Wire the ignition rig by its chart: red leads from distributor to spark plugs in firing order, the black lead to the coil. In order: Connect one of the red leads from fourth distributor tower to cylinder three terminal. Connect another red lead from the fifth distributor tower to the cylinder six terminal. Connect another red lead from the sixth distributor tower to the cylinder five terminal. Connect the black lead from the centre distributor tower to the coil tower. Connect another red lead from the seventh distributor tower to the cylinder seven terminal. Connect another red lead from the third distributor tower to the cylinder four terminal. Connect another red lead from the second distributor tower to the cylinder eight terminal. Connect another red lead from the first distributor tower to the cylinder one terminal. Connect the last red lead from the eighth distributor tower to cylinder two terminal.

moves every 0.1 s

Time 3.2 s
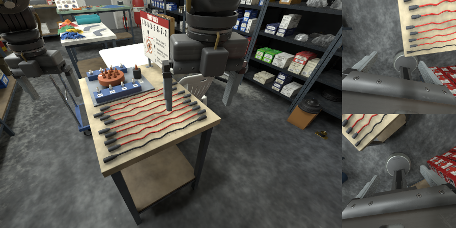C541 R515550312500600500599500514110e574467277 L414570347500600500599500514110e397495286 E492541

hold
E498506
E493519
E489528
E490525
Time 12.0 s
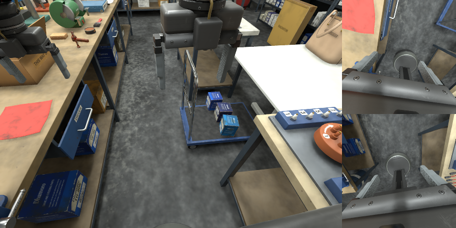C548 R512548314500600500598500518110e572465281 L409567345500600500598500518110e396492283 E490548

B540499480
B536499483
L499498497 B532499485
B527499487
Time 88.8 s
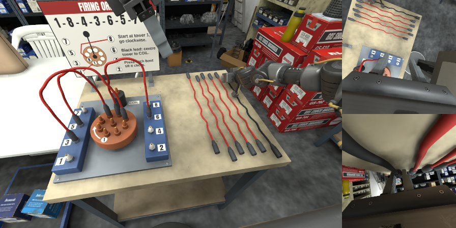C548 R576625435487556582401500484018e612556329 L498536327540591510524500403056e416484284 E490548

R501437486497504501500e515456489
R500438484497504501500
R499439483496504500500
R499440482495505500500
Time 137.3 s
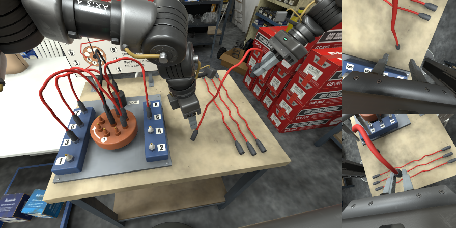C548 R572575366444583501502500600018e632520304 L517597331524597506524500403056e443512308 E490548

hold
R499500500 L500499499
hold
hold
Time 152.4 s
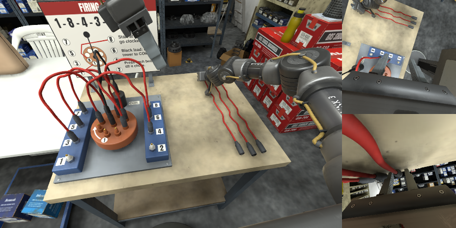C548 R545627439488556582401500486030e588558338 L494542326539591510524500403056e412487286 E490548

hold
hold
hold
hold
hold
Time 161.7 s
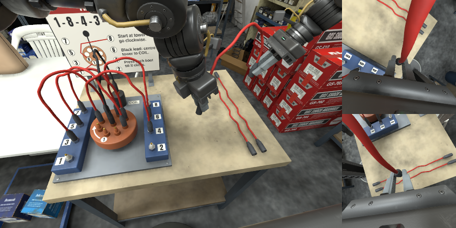C548 R571575366444583501502500600018e632520304 L523575327533593514550495414018e439505304 E490548

R481500497 L493440495503490499500e493462475
R464500496499500500500 L489444495504490498500
R448499495 L484450495504490498500
R438499495 L475458495503490498500
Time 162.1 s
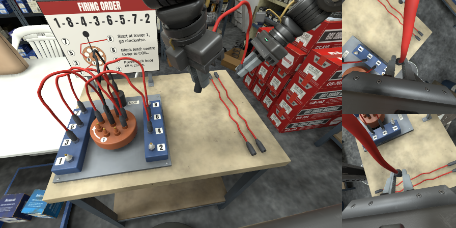C548 R555575365445583500502501600018e628520308 L518554325533592523562498421018e435492295 E490548

R436498497500500500500 L467466495503490498500
R437498499499500500500e469492523 L459476495503491499500
R438498500e464490524 L453483495503491499500
R438498502 L447491495502492499500
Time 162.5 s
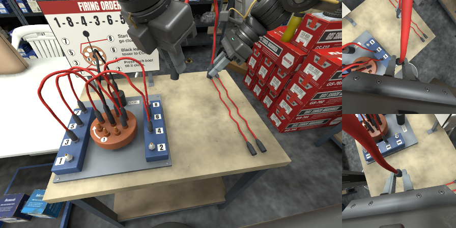C548 R531574364445583500502502600018e616517317 L501545323531590531571500430018e422486288 E490548

R437498503 L443495496502492499500e448500483
R437498504 L442499496502492499500e448503481
R438498504500500500500 L442500496502492499500e448505479
R439498504 L442500495502493499500
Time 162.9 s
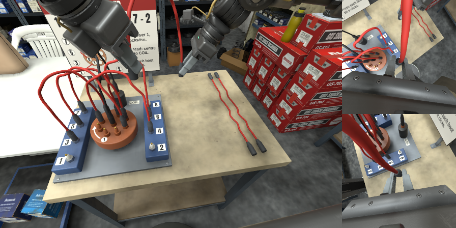C548 R506574366445584499502502600018e599515326 L479544322529588537578500438018e401487281 E490548

R439498504 L441501495502493499500
R440500504 L441507495503492499500
R443503504e449499510 L444515496503492499500
R455509503 L455531496502494499500
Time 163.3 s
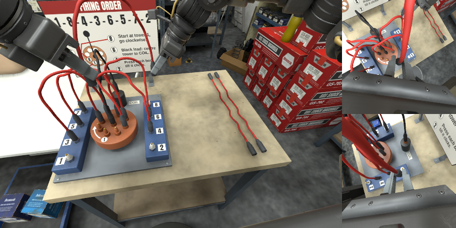C548 R483574367445584499502502600018e578515332 L456548320527586544584501446018e382494272 E490548

R469513502 L468545497501496500500e470527496
R485515502 L484556499500498500500e483528509
R496516501 L494558503500498500500e492528518
R501524501 L493556510500496500500e496531522
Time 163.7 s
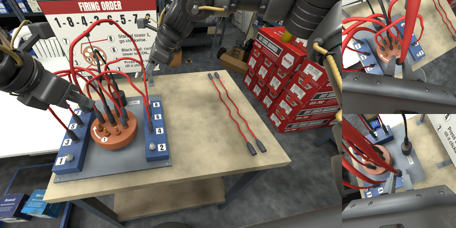C548 R477581367445583499502502600018e570518335 L450570320526586545586501449018e373506274 E490548

R501531500 L486550518500492500500
R500535500 L478542526500489500500
R500533500 L475537530500488500500
R501533500 L481534523500491500500
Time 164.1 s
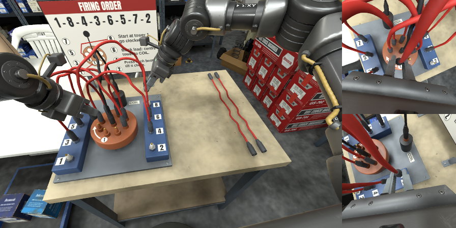C548 R477594367445584499502502600018e571525337 L441587330519586547593500462018e371518281 E490548

R501532499 L490532512
R501522499 L497521504501498500500
hold
hold
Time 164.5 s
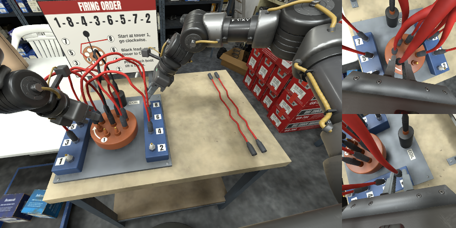C548 R477602367445583499502502600018e571531339 L440594332518586549594501465018e370525284 E490548

R500499499
hold
hold
hold
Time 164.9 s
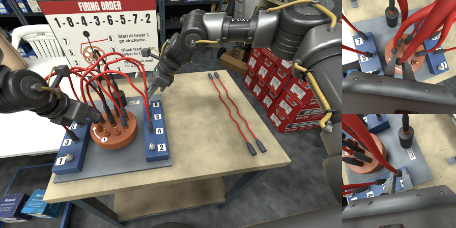C548 R477602367445583499502502600018e571531339 L440594332518586549594501465018e370525284 E490548

hold
L501499500
hold
L500500501
hold
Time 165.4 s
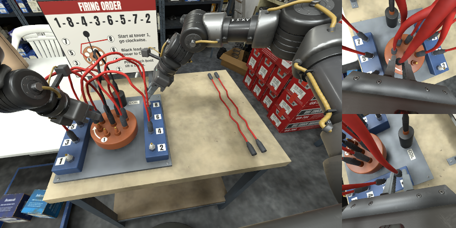C548 R477601367445583499502502600018e571531339 L440594332518586549594501465018e370525284 E490548

hold
hold
R500501500 L500501499
R500504500 L500504499
R500509500 L500509499
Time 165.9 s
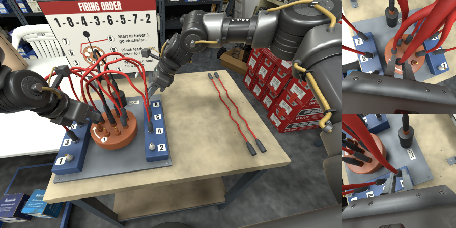C548 R477602367445583499502502600018e571532339 L440594332518586549594501465018e370526284 E490548

R500513500 L500513499
R500517500 L500516500
R501518500e498508502 L501518500e501508504
R501519500 L500519500e502511505
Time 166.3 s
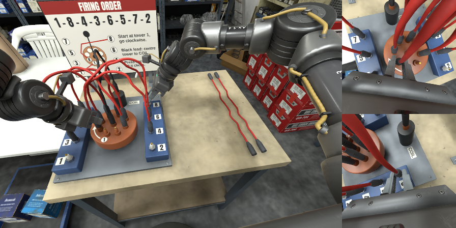C548 R477607368445583499502502600018e571535340 L440600332518585549594501465018e370529286 E490548

R501520500 L500519500e501512505
R501518500 L500517500
hold
R501513500498500497500
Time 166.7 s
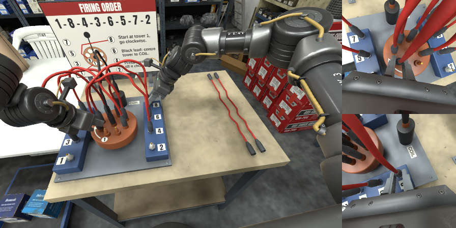C547 R477610369443582501502501600018e571537341 L440602333518584551594501465018e369531287 E490548

hold
hold
R501506500 L500507500
R501501500499500497510 L500501500497501501510
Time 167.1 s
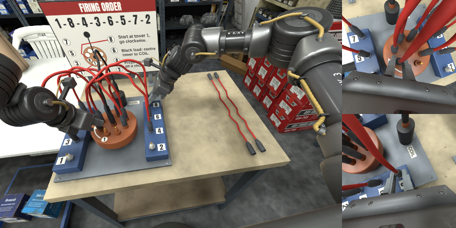C548 R477610368443582500502501600018e571537341 L440602333518584551594501465018e369531287 E490548

R501500500499500497507 L500500500497501501507
hold
R500499499
R502495499 L499496497
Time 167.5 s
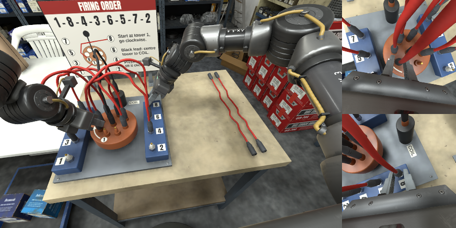C548 R477610368445584499502502600025e570536340 L440602332518586549593501464025e370530286 E490548

R513480500 L496483490498500501500
R525464501501499499505 L495469482496500501500
R530462505505495496500 L501460475496504501500
R529472508509490492500 L509460472497508501500
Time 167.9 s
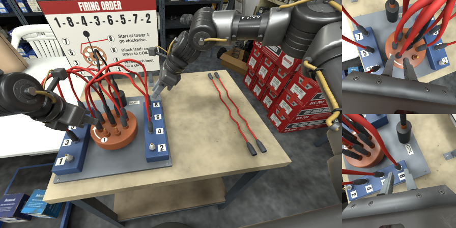C548 R485599368447585500500500600030e576528338 L439592326518588545593501463025e369522282 E490548

R524483513511488490500 L514463472499512501500
R521487515512487489500 L516464476499514501500e502472483
R521489516513487489500e491473490 L515460482500512500500e502472481
R522487515513487489500 L511455488500508500500
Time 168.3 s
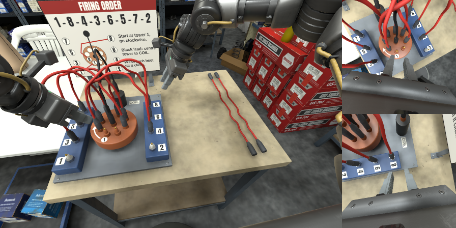C548 R494593374459591506482485597030e575518334 L445577317523588541585501448025e370511274 E490548

R522487514513487489500 L506452493
R521487514513487489500 L502451497
R521488515513488489500 L500451500e506475481
R522488516512488489500 L502453501499501500531e509471477
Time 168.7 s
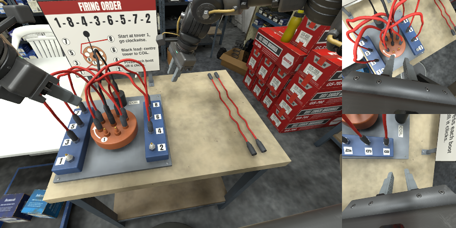C548 R502588380470594516462472588030e573509330 L446558315525588540584501446025e371501267 E490548

R522488515512487489500 L510455503499503500500e514471483
R522489516513487489500 L519459504500507501500e519475494
R522492517513488489500e502492495 L530472507500512501500e523482509
R523496519513488489500e505499499 L537486509499515501500
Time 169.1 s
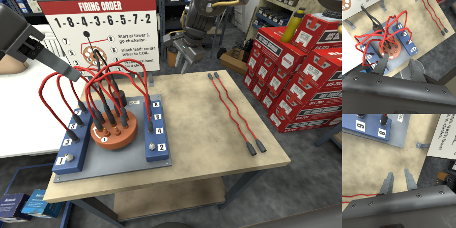C548 R511584386480594528443465574030e572504328 L452542317528589537579501438056e378491264 E490548

R523500520512487489500e508505502 L541496510499516501500
R524502522513487489500e509505502 L542499510499517501500
R525505522513487489500 L543500509499517501500
R525508522513488489500e512509503 L542501508499517501500
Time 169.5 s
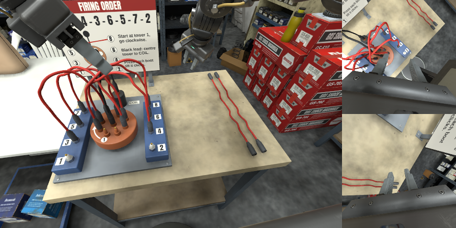C548 R520584394488590542426464557030e576505328 L469541320534590528563501422056e389489273 E490548

R525513524513488489500e514515506 L542500509499517501500
R526516526512488489500e518521508 L541500509499517501500
R527519527512487489500e521526509 L541500510499516501500
R527521527513487489500e523530509 L541500509500516501500
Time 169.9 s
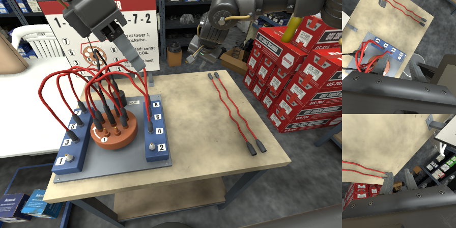C548 R530590404493584554412468537030e582513331 L485541324537591519543501410056e403487282 E490548

R527521527513487490500e522526506 L541500508499517501500
R527520527513487490500e523527505 L538500507499516501500
R526520527513488490500e523529504 L525500505500510500500
R525521527513487489500e525533503
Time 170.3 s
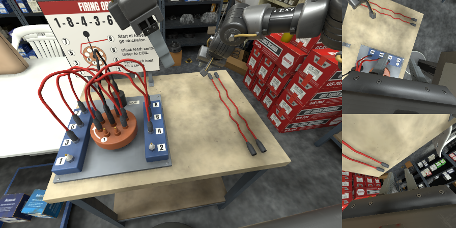C548 R541598415493574567404477515030e591524333 L499541327539592510524500403056e416487287 E490548

R525521527513487489500e524532501 L500500500
R525520527513487489500e524532499
R525520526513487489500e522532498
R525521526513488490500e519532498
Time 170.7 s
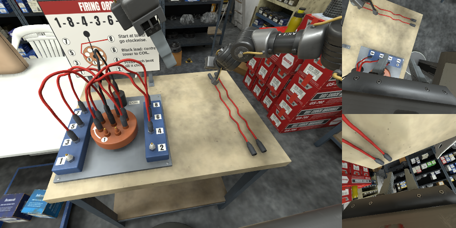C548 R551606426491563577401491495030e600537333 L500541327540591510524501403056e417487287 E490548

R518522525510490493500e512534500
R510521523506493495500e502530502
R502514515
R499505506502499499500
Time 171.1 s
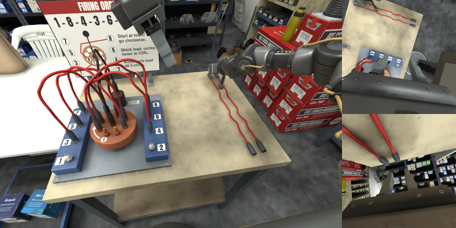C548 R556614435488556582401500485030e601547334 L499541327540591510524501403056e416487287 E490548

hold
hold
hold
hold
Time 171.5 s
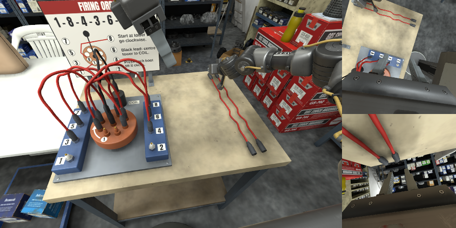C548 R556614435488555582401500485030e601548334 L499541327540591510524501403056e416487287 E490548

hold
L499500500
hold
hold
R499514506499501500500
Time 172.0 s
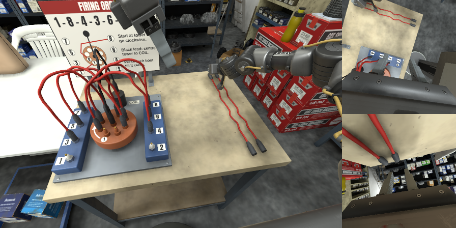C548 R556614435488555582401500485030e602548334 L499541327540591510524501403056e416487287 E490548

R498527511
R498531510499501500500
R500523505
R500514501
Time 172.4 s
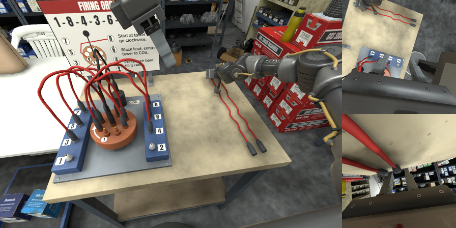C548 R556624438488556582401500486030e597555336 L499541327540591510524500403056e417487287 E490548

R500508499
R500503499
hold
R500500500
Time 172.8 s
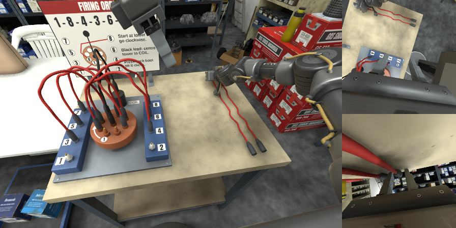C548 R556627438489556582401500486030e596557336 L499541327540591510524501403056e417487287 E490548

R500499500500500500470
R500499500
hold
hold
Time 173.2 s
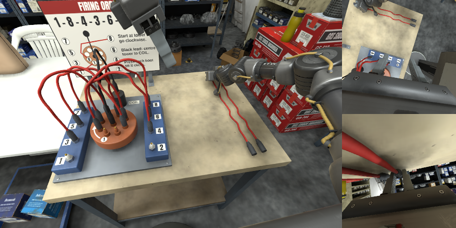C548 R556626439489556582401500486018e596556336 L499541327540591510524501403056e416487287 E490548

hold
hold
R500477495499502501500
R501454489498503501500
R501437485497504501500
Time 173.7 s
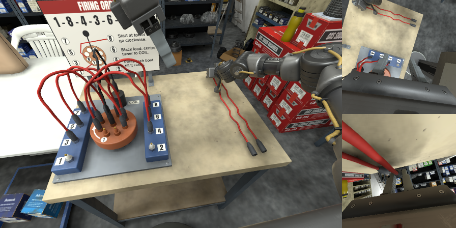C548 R556619437490557582401499488018e599551335 L499541327540591510524500403056e416487287 E490548

R501438483496504500500e510457492
R500439482496505500500e506456491
R498441480496505500500e503458491
R498442477495506500500e499459491
